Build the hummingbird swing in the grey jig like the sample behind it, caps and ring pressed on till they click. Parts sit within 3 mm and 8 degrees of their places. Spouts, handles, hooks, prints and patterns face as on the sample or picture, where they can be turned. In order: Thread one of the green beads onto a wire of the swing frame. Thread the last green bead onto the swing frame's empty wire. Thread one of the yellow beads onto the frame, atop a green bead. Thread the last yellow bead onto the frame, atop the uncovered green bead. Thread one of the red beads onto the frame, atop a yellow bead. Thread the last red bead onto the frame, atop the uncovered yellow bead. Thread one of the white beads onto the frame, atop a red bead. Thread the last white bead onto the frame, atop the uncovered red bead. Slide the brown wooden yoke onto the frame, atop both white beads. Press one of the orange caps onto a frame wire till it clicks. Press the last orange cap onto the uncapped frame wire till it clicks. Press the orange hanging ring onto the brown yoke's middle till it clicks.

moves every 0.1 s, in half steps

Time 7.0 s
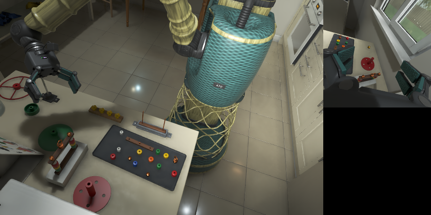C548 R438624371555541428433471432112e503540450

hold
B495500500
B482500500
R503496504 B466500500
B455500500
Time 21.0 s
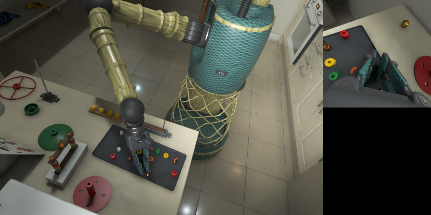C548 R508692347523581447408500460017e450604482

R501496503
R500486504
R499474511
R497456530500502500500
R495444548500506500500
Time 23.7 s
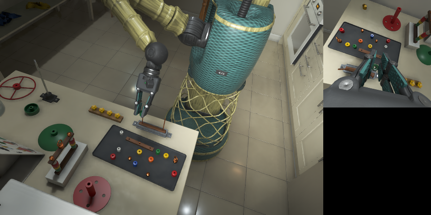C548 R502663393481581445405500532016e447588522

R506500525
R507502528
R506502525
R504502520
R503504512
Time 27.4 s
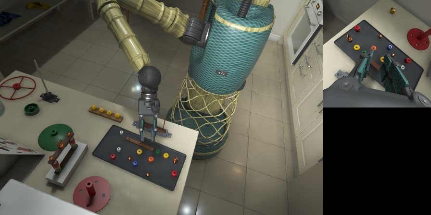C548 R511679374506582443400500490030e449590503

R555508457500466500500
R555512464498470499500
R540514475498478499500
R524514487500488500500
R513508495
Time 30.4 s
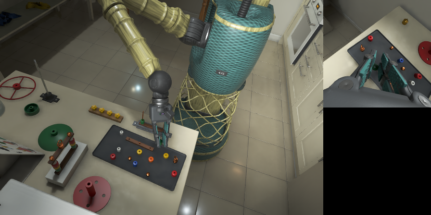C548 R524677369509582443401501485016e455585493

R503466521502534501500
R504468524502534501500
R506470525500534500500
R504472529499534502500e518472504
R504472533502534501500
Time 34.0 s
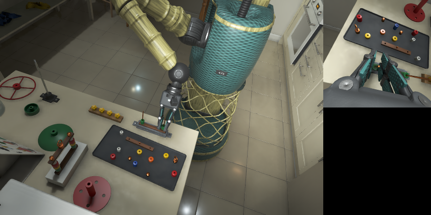C548 R527685392481582446405500532016e459577494

R502522501500500500513
R502510501
hold
R500500500
R500498500
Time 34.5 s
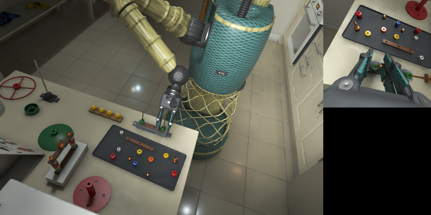C548 R527687392481582446405500532030e459579492

R497490492
R492480479
R484468459
R473458441500500500505
R458460430500502500500
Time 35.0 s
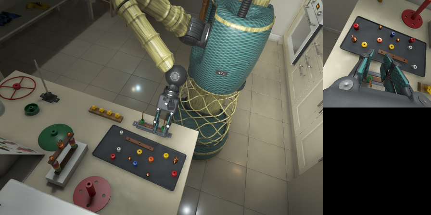C548 R522679382481582446405500532034e460576492

R446468426e498504495
R436488430
R429510438
R439524456497502501500
R452530471
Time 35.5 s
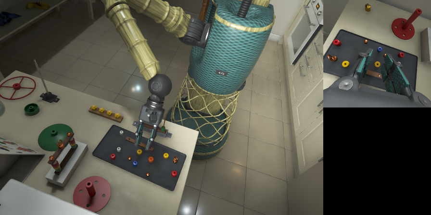C548 R505680366481582446406500534035e459580490

R472526485
R486520493
R495510497500500500500
hold
hold
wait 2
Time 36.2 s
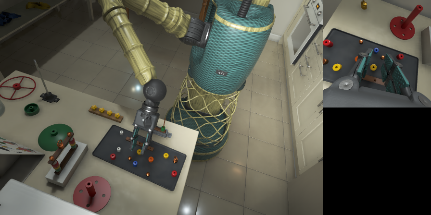C548 R502684364481582446406500534035e458583488

hold
R502512501
R502526501
R500536500
R500538500
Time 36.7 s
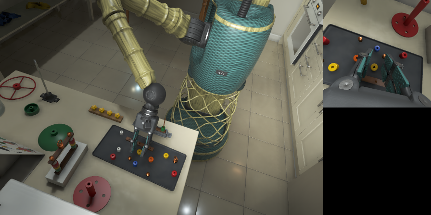C548 R502689365481582446406500534035e457585486

R502530501
R502518501
R500506500
R500502500
hold
R502500501500500500465
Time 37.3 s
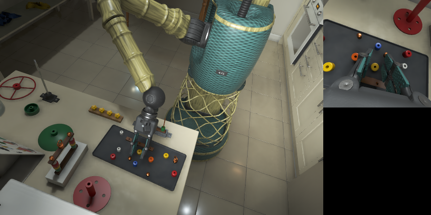C548 R502693365481582446406500534035e457587484

hold
hold
hold
hold
hold
R500492500
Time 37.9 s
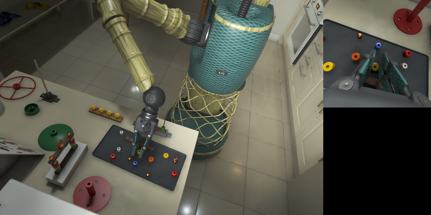C548 R502693365481582446406500534020e457587484

R501482503
R501464512
R499442526
R497430545
R496428560
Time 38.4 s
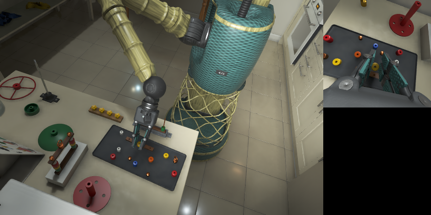C548 R502682370481582446406500534020e456583494

R495434568500498500500
R497440573
R498450570
R499460559502500501500
R500472542
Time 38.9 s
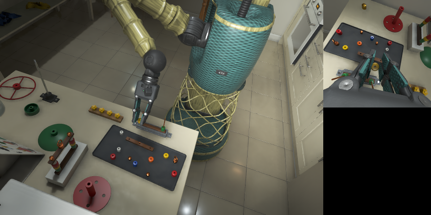C548 R501667388481582445405500532020e451582517

R503482528
R504492515
hold
R500500500
hold
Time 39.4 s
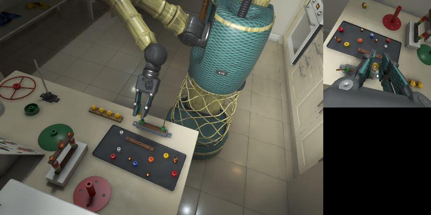C548 R501664392481582446405500533020e451583521

hold
hold
R503500508
R505500518
R508500526
R509500528
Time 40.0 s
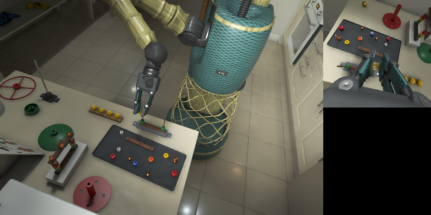C548 R502665396481582446405500533020e450584524

R508500526
R507502519
R504504511
R504504506
R503506504
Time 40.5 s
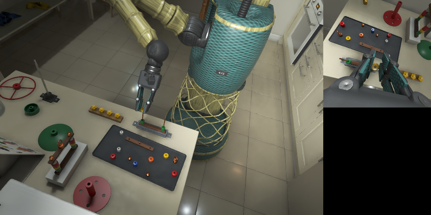C548 R503665400481582446405500533020e449586527

R501508503
R500510500
R500510500
hold
hold
